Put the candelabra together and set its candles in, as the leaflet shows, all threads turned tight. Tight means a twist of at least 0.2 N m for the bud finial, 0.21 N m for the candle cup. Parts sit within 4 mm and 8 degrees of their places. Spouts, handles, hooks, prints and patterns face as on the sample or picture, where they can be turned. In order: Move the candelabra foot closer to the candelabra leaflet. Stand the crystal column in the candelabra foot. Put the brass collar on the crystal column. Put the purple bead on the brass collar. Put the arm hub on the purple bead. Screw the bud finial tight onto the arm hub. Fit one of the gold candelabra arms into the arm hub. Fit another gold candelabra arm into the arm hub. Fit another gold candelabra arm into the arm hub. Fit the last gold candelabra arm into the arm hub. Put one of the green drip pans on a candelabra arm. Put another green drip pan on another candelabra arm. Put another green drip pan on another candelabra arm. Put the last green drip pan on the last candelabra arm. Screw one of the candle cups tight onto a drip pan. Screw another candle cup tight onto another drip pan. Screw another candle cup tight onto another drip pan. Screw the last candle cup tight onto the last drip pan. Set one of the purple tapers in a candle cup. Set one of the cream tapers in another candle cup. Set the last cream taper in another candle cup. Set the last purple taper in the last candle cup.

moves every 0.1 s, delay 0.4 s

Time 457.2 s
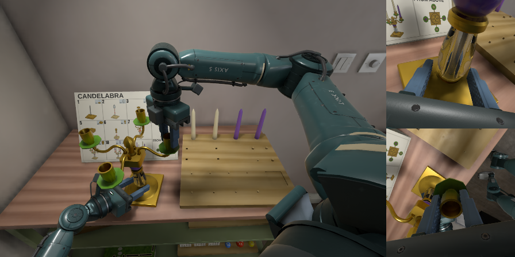C537 R484581338498600499572501431029e559534342 L457629342558532575579501438055e422609225 E465537

hold
hold
hold
R501499501
R503494503
R505487506
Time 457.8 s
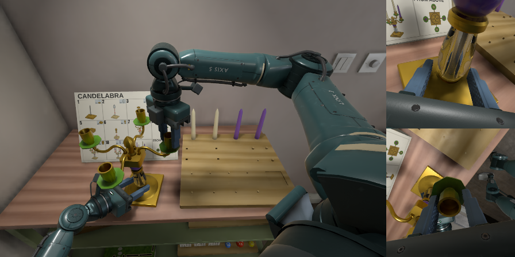C537 R484581339498600500574501433041e559534341 L457629342558532575579501438055e422609225 E465537

R508478510
R513472514499501500494
R522474522499504501500
R532481530500507503500
R538489535500510504500
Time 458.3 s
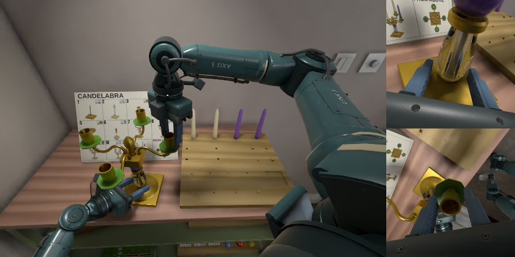C537 R485577340498600500574502433041e560534341 L457629342558532575579501438055e422609225 E465537

R540495536499511504500
R540501536499512504500
R540504536499512505500
R539506536499512505500e524504487
R539507536499512504500e520502488
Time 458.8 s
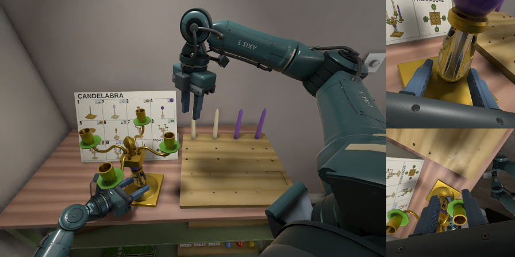C537 R500566354493600499565504425035e571532338 L457629342558532575579501438055e422609225 E465537

R539509536498513504500
R539511536498513505500
R539512536498512505500
R539513536498512505500
R538515536497513504500
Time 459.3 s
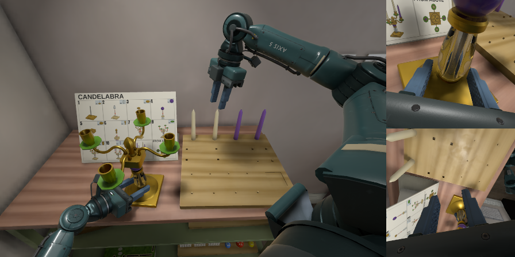C537 R521569373485599499547506412035e586536331 L457630342558532575579501438055e422609225 E465537

R537517535497513504500
R535520535497512505500
R533522534497512505500
R528526532497511504500
R523529528497510503500
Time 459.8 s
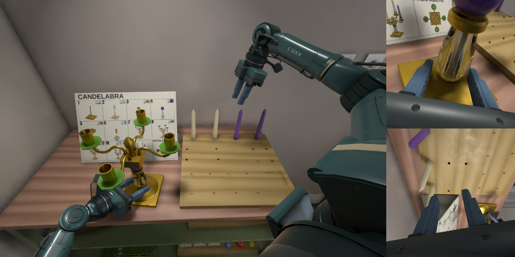C537 R542576392475597498524504403035e590539328 L457630342558532575579501438055e422609225 E465537

R512526518498507502500
R503519509
R498510504
hold
hold
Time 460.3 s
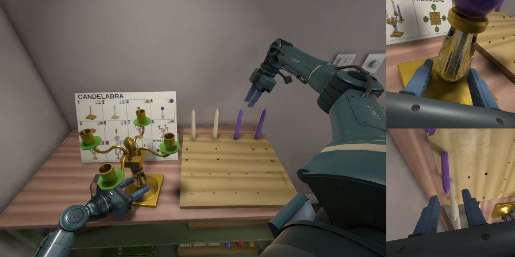C537 R558589408467594498504499400035e581541334 L457630342558532575579501438055e422609225 E465537

hold
R497505500500501500500
R495512500
R493518500
R492520501
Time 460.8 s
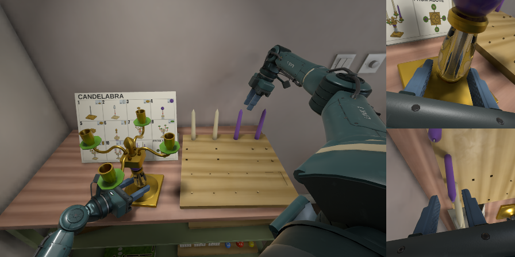C537 R557593409467594498503500400035e578543335 L457630342558532575579501438055e422609225 E465537

R491521500
R491522500
R492522500
R492522500
R494519501
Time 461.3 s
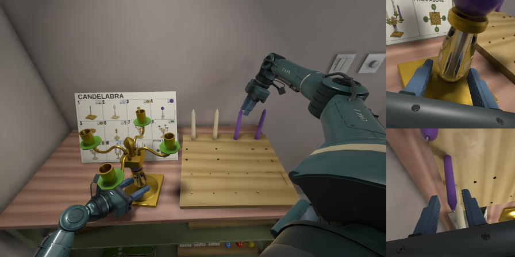C537 R554600409467594499502500400035e578545335 L457630342558532575579501438055e422609225 E465537

R495514501
R497508500
hold
hold
R500500501500500501465
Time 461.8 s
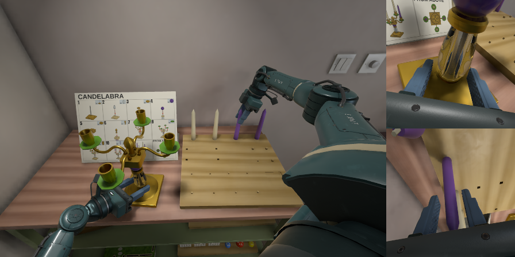C537 R551611409467594499502500400035e576549336 L457630342558532575579501438055e422609225 E465537

hold
R500501500500500500500
hold
hold
hold
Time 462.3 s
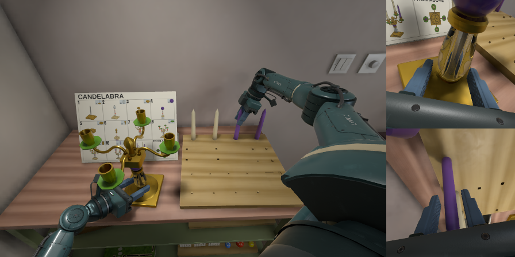C537 R550612409466594499503500400029e576550336 L457630342558532575579501438055e422609225 E465537

R500500501
R500497501
R500493501
R500489500
R500487500
R500488500
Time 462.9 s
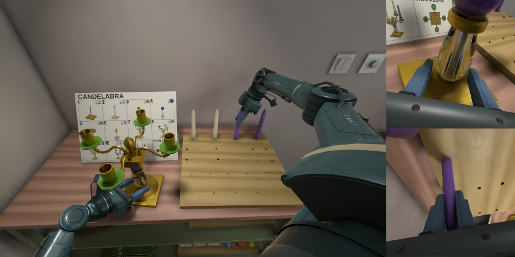C537 R550612409466594499503500400016e576550336 L457630342558532575579501438055e422609225 E465537

R499490501
R499494501
hold
R500500500
hold
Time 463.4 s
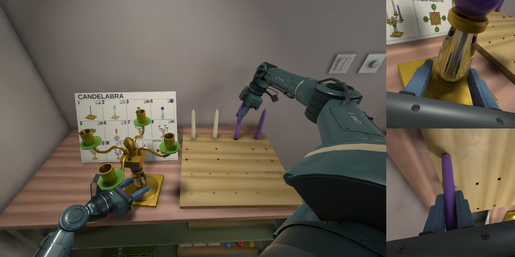C537 R550606409467594499502500400016e577548335 L457630342558532575579501438055e422609225 E465537

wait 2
R497494498e504494498
R493486494
R485477485500499500500
R476472475
R468470469500498500500
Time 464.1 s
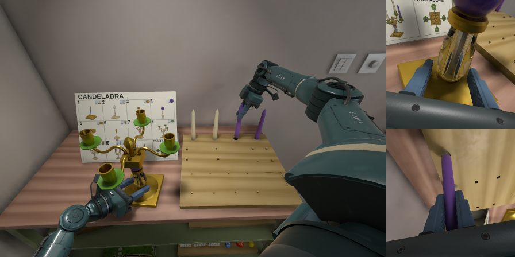C537 R550605409466594499503500400016e577548335 L457630342558532575579501438055e422609225 E465537

R464471468499497500500
R462472467
R461473468499498500500
R459474468500497501500
R458475469500497501500
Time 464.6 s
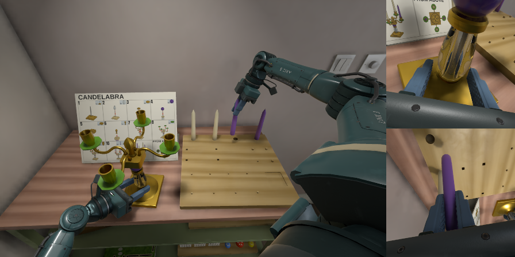C537 R540594399467594499504500400016e586543330 L457631342558532575579501438055e422609225 E465537

R457476469499497500500
R457476470499497500500e485490509
R456477472500497500500e484491510
R456476472500497500500e479491512
R455477473499497500500
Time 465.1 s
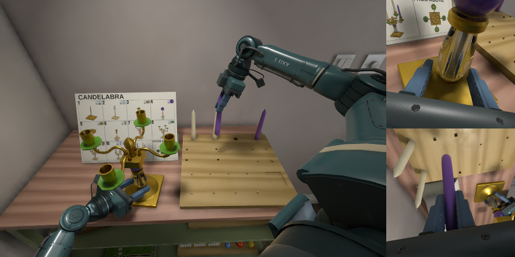C537 R520580382467594498508500400016e588541329 L457631342558532575579501438055e422609225 E465537

R453477474500497501500
R453477476500497501500
R453477477500497500500
R452478478500497500500
R450479479500497501500
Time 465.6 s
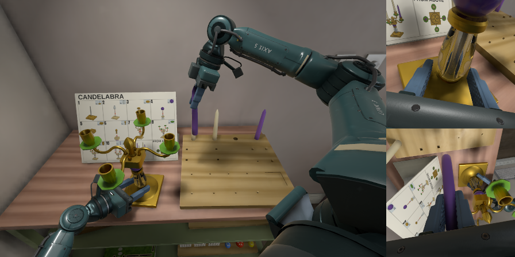C537 R497567366467594496513500401016e578536335 L457630342558532575579501438055e422609225 E465537

R449480480500497501500
R449480482500497500500
R449480484500497500500e451481498
R448481486500497501500
R447483488500497501500
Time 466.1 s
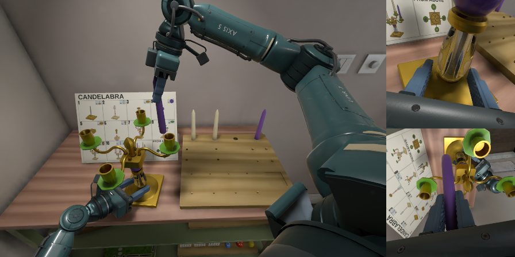C537 R471555354467594494519500402016e558530341 L457630342558532575579501438055e422609225 E465537

R446486490500497500500
R447491493500497500500
R450495496500497501500
R465504499
R481510501
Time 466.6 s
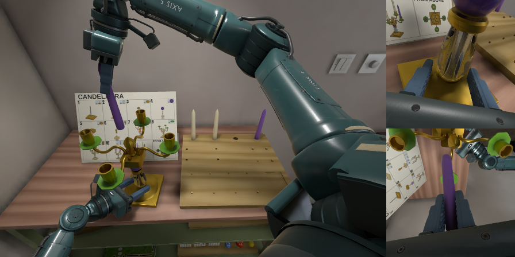C537 R444544345467594492524500403016e530520339 L457630342558532575579501438055e422609225 E465537

R493508503
hold
hold
hold
hold
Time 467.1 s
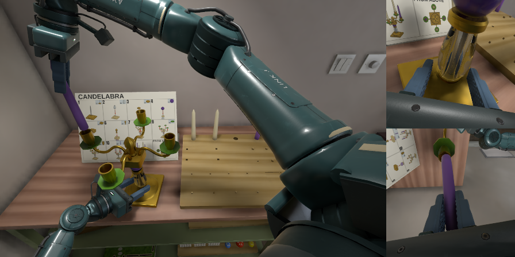C537 R423543342468594491528500404016e509518331 L457630342558532575579501438055e422609225 E465537

hold
R501501501
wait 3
R499504501
R499508501
R499511501
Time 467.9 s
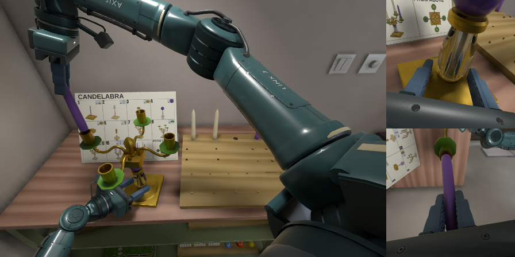C537 R423544343467594491528500404016e509518331 L457630342558532575579501438055e422609225 E465537

R499511501
R499512501
R499513501500500499500
R499513501
R499511501
R499507501
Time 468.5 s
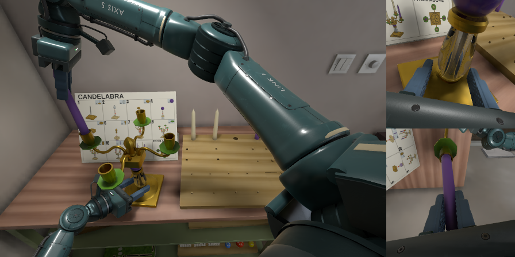C537 R422547343467594491528500404016e509520332 L457630342558532575579501438055e422609225 E465537

hold
hold
hold
R501501500
R502500500500500501518
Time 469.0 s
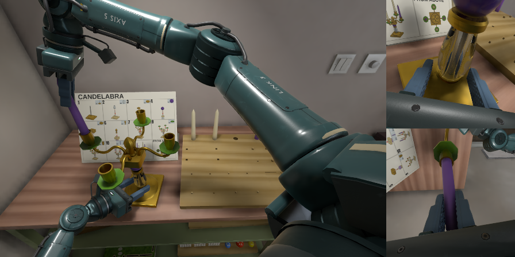C537 R422552343468594491528500404016e509523333 L457630342558532575579501438055e422609225 E465537

R502500500
hold
hold
R501500501
R507500503
R515502505
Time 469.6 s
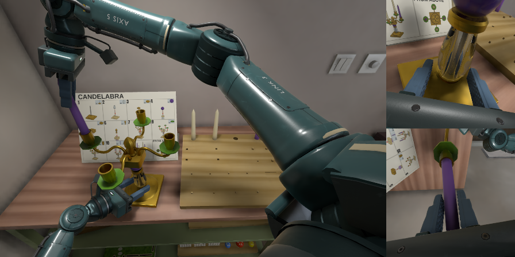C537 R423552343467594491528500404026e511523334 L457630342558532575579501438055e422609225 E465537

R525504509
R534506514500500499500
R542508522500501498500
R545511528500502496500
R545513533500503495500
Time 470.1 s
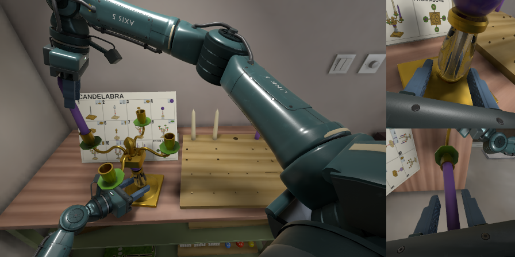C537 R426552344467594491528500404034e514523335 L457630342558532575579501438055e422609225 E465537

R543514536500504494500
R541515538500504493500
R540516538500504493500
R540517538501505493500
R540517539501505493500
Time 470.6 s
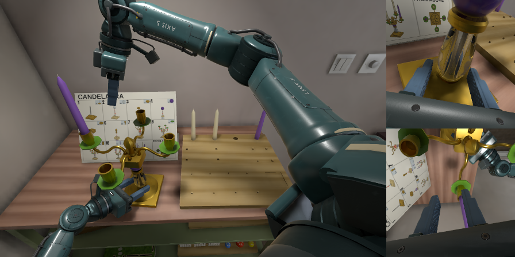C537 R447557355471595492525499403034e532526341 L457630342558532575579501438055e422609225 E465537

R539518540501505493500
R537519539501505493500
R537521539502505493500
R537522538502504493500
R536525538502504494500
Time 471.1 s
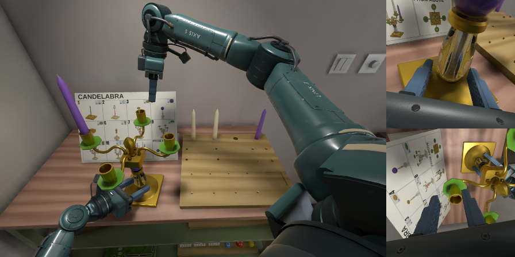C537 R467564373481598494518498402034e541529342 L457630342558532575579501438055e422609225 E465537

R533527537502505494500
R530530534502505494500
R525532528502503495500
R516528518501502497500
R506520509501501498500
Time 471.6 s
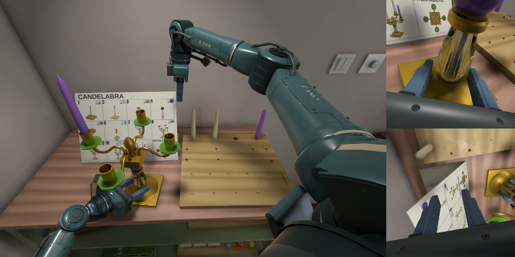C537 R488576396494600498508498400034e542533343 L457630342558532575579501438055e422609225 E465537

R501510504
hold
hold
hold
hold
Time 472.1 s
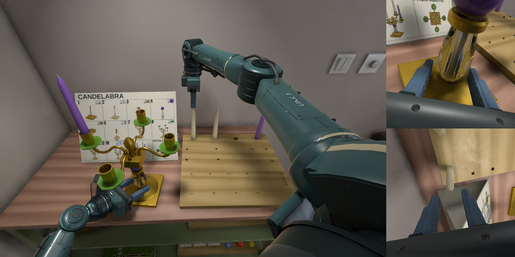C537 R500591408501600499503499400034e536538343 L457630342558532575579501438055e422609225 E465537

R500507500
R500513500
R500520500499500501500
R500523500
R500524500
R500524500
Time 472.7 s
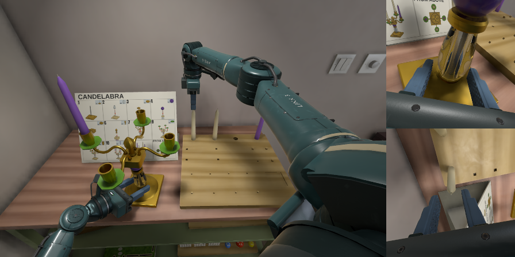C537 R500593408501600500503500400034e536539343 L457630342558532575579501438055e422609225 E465537

R499524500
R499523500
R500520500
R500516501
R500509501
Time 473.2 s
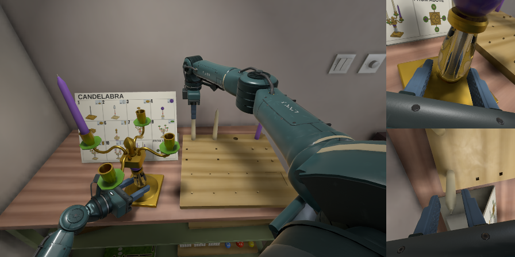C537 R500605408501600499503499400034e536545343 L457630342558532575579501438055e422609225 E465537

hold
hold
R500500500500501500466
hold
hold
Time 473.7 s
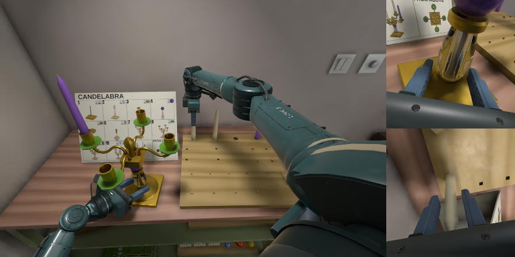C537 R500613408500600499503499400034e534549343 L457630342558532575579501438055e422609225 E465537

hold
hold
hold
R500499501
R500495501
R499491501
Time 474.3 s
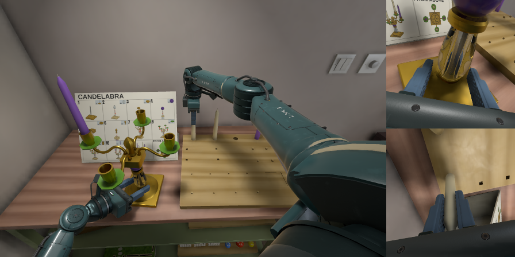C537 R500613408500600499502499400016e535549343 L457630342558532575579501438055e422609225 E465537

R499488500
R500488500
R500489501
R500492501
R499496500
hold
